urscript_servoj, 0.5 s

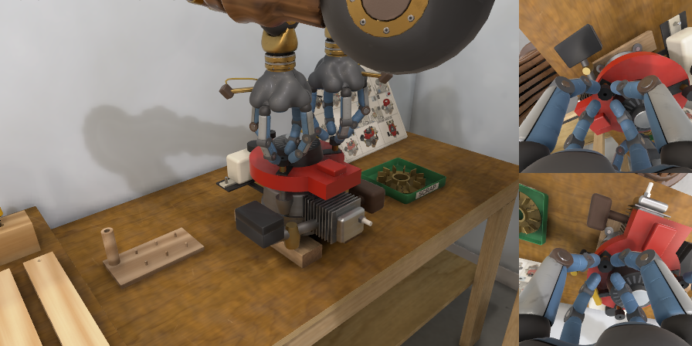R joints 38 93 -101 117 87 -79 8, 583 -93 995, 0 0 -100, 33 94 0, 32, tips 0 -26 178, 25 0 178, 0 26 178, -26 0 178. L joints 33 101 -107 120 91 -69 -70, 556 69 993, 0 -1 -100, 90 43 0, 32, tips 0 26 178, 25 0 178, 0 -26 178, -25 0 178. Torso joints 369. Base. Camera -173 508 1373, 79 -41 -45, -48 -88 -4
servoj([0.6594, 1.6162, -1.7585, 2.0378, 1.5235, -1.3822, 0.1462]) # right
rq_move(213) # right
set_thumb([0.000, -0.026, 0.178]) # right
set_index([0.025, 0.000, 0.178]) # right
set_middle([0.000, 0.026, 0.178]) # right
set_ring([-0.026, 0.000, 0.178]) # right
servoj([0.5842, 1.7710, -1.8757, 2.0917, 1.5918, -1.2016, -1.2251]) # left
rq_move(213) # left
set_thumb([0.000, 0.026, 0.178]) # left
set_index([0.025, 0.000, 0.178]) # left
set_middle([0.000, -0.026, 0.178]) # left
set_ring([-0.025, 0.000, 0.178]) # left
set_torso([0.369])
set_base([0.000, 0.000, 0.0000])

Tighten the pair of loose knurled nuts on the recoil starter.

servoj([0.6552, 1.6360, -1.7732, 2.0342, 1.5383, -1.3603, -0.7448]) # right
rq_move(210) # right
set_index([0.027, 0.000, 0.178]) # right
set_middle([0.000, 0.027, 0.179]) # right
set_ring([-0.027, -0.001, 0.179]) # right
servoj([0.5785, 1.7809, -1.8837, 2.0940, 1.5923, -1.1939, -0.3243]) # left
rq_move(211) # left
set_thumb([0.000, 0.026, 0.179]) # left
set_index([0.027, 0.000, 0.178]) # left
set_middle([0.000, -0.027, 0.179]) # left
set_ring([-0.027, 0.000, 0.179]) # left
set_base([0.000, 0.000, 0.0002])
